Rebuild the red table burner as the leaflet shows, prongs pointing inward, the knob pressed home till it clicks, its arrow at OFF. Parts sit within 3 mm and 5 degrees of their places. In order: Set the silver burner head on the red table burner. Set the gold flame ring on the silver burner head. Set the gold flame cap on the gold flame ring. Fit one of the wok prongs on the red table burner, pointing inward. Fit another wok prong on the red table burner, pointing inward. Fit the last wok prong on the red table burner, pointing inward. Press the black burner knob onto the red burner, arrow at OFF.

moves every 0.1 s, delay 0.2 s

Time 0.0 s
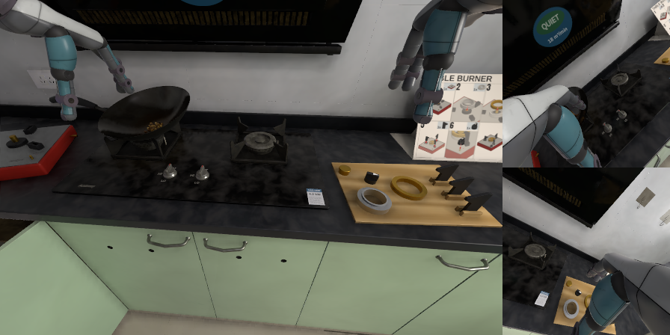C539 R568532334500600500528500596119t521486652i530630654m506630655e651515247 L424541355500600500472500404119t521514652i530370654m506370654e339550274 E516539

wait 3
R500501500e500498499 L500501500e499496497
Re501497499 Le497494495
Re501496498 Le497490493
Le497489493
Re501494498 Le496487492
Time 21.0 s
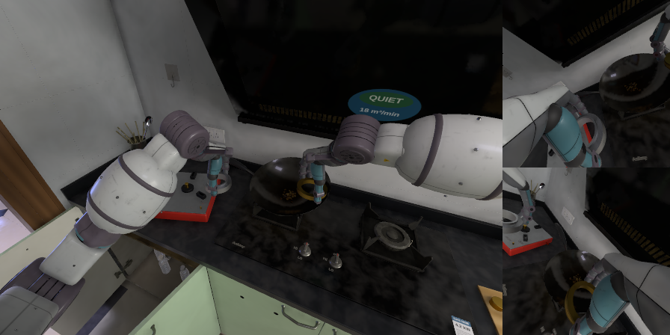C536 R550613377500600500486500599087t522500654i530607655m506608654e650547285 L475613382500600500484500401082t521495653i530393655m506392655e394619296 E504536

B517527540
B515524534
B513520529
B511516523
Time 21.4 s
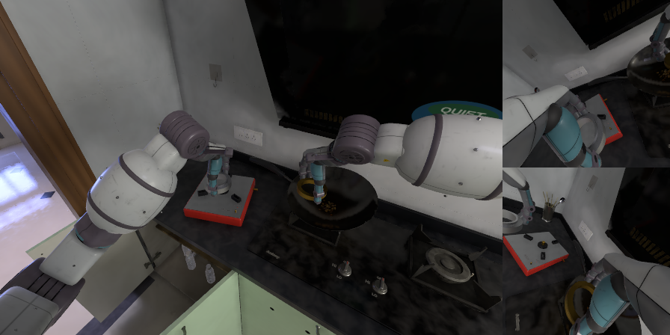C536 R550613377500600500486500599087t522500654i530607655m506608654e650547285 L475613382500600500484500401082t521495653i530393655m506392655e394619296 E504536

B508511517
B505507510
hold
hold
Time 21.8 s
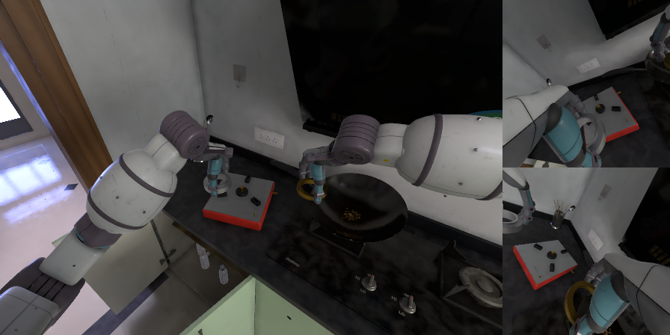C536 R550613377500600500486500599087t522500654i530607655m506608654e650547285 L475613382500600500484500401082t521495653i530393655m506392655e394619296 E504536

hold
hold
hold
hold
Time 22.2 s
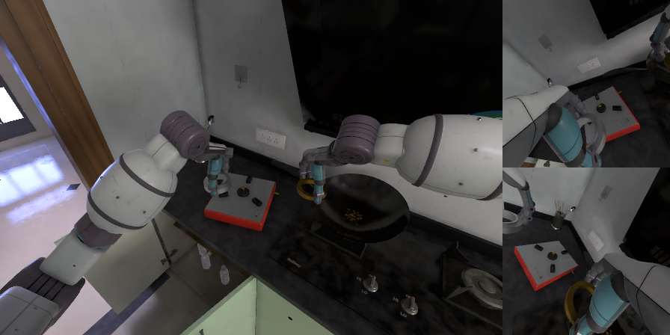C536 R550613377500600500486500599087t522500654i530607655m506608654e649547286 L475612383500600500484500401082t521495653i530393655m506392655e393619297 E504536

hold
hold
Lt502485500
Rt500513501i499491500m501496500
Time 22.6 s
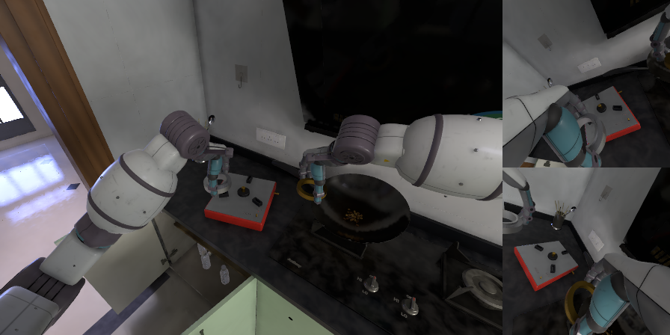C536 R550613377500600500486500599087t522500654i530607655m506608654e649547286 L475613383500600500484500401082t521495653i530393655m506392655e394619297 E504536

hold
L501503505500498500500
L504508512500494500500
L509516523500491500500
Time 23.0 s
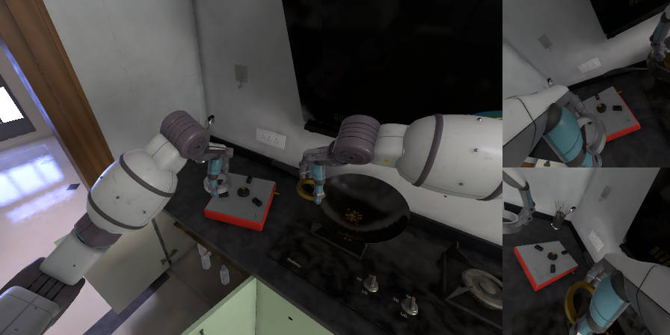C536 R550612377500600500486500599087t521500654i530607655m506608655e649547286 L475613383500600500485500401082t522495653i530393655m506392655e394619297 E504536

L513524534500490500500
L516531542500490500500
L517534547501489500500
L518534549501489500500t500485500
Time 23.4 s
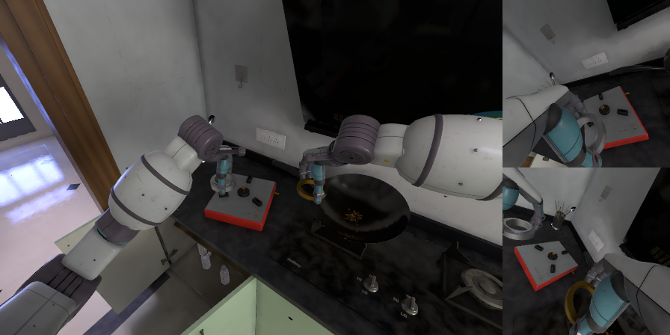C536 R550613377500600500486500599087t521500654i530607655m506608655e649547286 L481625398500600498500498400082t522495653i529393655m506392655e404621301 E504536

L518534550502489500500
L518535549502489500500e536497516
L518537548502489501500e537494516
L516538543502490501500
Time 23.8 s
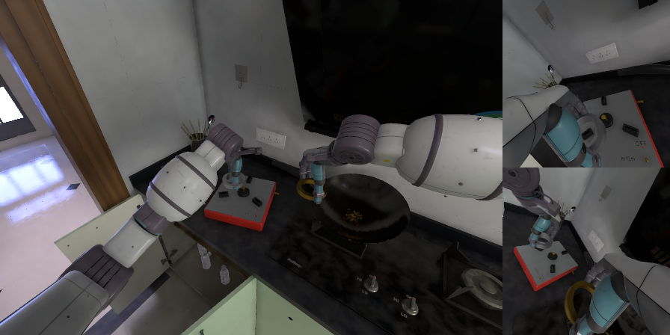C536 R550612377500600500486500599087t521500654i530607655m506608655e649547286 L487638416501600498514498401082t522495653i529393655m506392655e420621308 E504536

L513538535502491500500
L508535523502492500500
L504527512502494500500
L501516505
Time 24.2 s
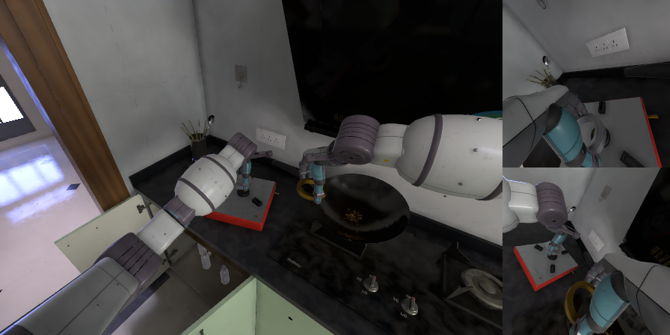C536 R550613377500600500486500599087t521500654i530607655m506608655e649547286 L493655432500600498528498404082t522495653i529393655m506392655e434619313 E504536

L500506501502499500500
L500500500
hold
Lt499485500
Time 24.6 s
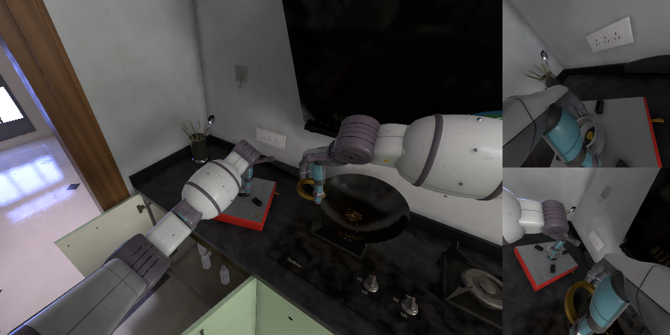C536 R550612377500600500486500599087t521500654i530607655m506608655e649547286 L493658433500600500530500405082t522495653i529393655m506392655e436620312 E504536

L500500500
L500501500
L500503500
L500504499500500501500
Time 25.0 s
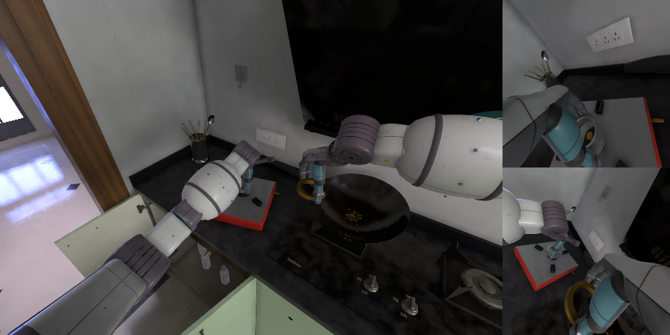C536 R550613377500600500486500599087t521500654i530607655m506608655e649547286 L493659433500600500530500405082t521495653i529393655m506392655e436620312 E504536

L500504499
L501504500500500501500
L500504500
L500504500
